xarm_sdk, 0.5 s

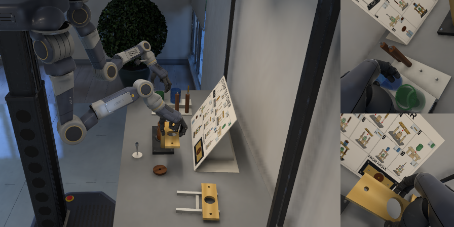R 478 -120 169, 0 -1 -100, 100 -6 0, 52, tips 15 13 124, 24 80 125, 7 81 125, -10 43 56, -22 42 51. L 446 412 112, 0 0 -100, -86 51 0, 68, tips 15 -5 124, 24 -88 125, 6 -88 125, -10 -40 66, -21 -39 59. Base. Camera 384 -1288 939, 6 86 -50, 100 -6 2
right.set_servo_cartesian([477.9, -120.5, 168.7, 179.9, 0.8, 86.8])
right.set_gripper_position(465)
right.move_thumb(15.0, 13.1, 124.4)
right.move_index(23.9, 80.5, 125.5)
right.move_middle(6.6, 80.7, 125.2)
right.move_ring(-10.1, 42.9, 56.0)
right.move_little(-21.8, 41.5, 50.9)
left.set_servo_cartesian([446.5, 411.5, 112.5, 179.9, -0.1, -120.4])
left.set_gripper_position(602)
left.move_thumb(15.2, -5.2, 124.5)
left.move_index(23.9, -88.0, 125.2)
left.move_middle(6.2, -88.4, 125.2)
left.move_ring(-10.2, -40.1, 66.1)
left.move_little(-21.2, -39.5, 59.1)
base.move(0.0, 0.0, 0.0)

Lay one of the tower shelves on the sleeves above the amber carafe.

right.set_servo_cartesian([456.0, 15.6, 193.4, 179.8, 0.4, 88.6])
right.set_gripper_position(330)
right.move_thumb(17.5, 43.7, 117.9)
right.move_index(22.9, 65.9, 123.4)
right.move_middle(5.6, 65.2, 121.7)
right.move_ring(-10.2, 43.3, 55.8)
right.move_little(-21.2, 40.8, 51.5)
left.set_servo_cartesian([446.5, 411.4, 112.4, 179.9, -0.1, -120.4])
left.move_thumb(15.3, -5.2, 124.5)
left.move_index(23.9, -88.2, 125.2)
left.move_middle(6.1, -88.6, 125.2)
left.move_ring(-10.2, -40.0, 66.1)
left.move_little(-20.8, -39.5, 59.1)
base.move(0.1, -0.2, 0.0)
